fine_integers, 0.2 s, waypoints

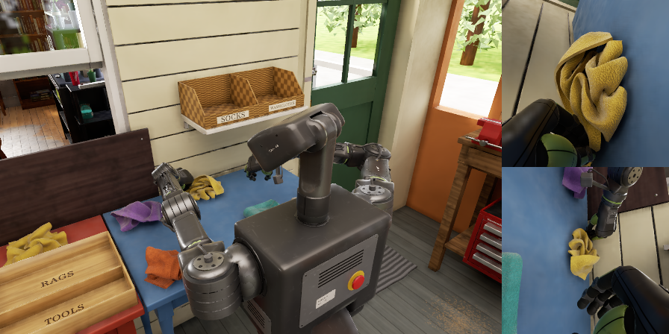R 508 -208 924, 40 -39 -83, 70 71 0, 30, tips 15 24 124, 21 69 126, 4 70 125, -13 70 122, -28 72 109. L 758 7 817, 55 6 -83, -25 96 -10, 0, tips 16 -46 124, 20 -61 126, 6 -46 125, -13 -47 122, -28 -49 110. Base. Camera -388 404 1536, 75 -48 -46, -55 -84 -2
50827,-20799,92437,9769,23835,-3016,3021,1450,2396,12434,2111,6882,12570,369,6952,12514,-1291,7026,12157,-2779,7157,10909,75845,748,81687,-3655,25297,-280,0,1559,-4648,12432,1973,-6083,12587,577,-4586,12498,-1293,-4721,12181,-2772,-4923,10965,0,0,0

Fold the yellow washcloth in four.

50908,-20796,92393,9768,23839,-3019,2991,1464,2382,12434,2109,6887,12568,372,6959,12586,-1288,7032,12154,-2704,7196,10906,75719,1026,82141,-3889,25323,-217,29,1901,-7621,10902,1954,-4125,11859,493,-3756,12006,-1285,-4722,12166,-2778,-4915,10964,-9,-17,2
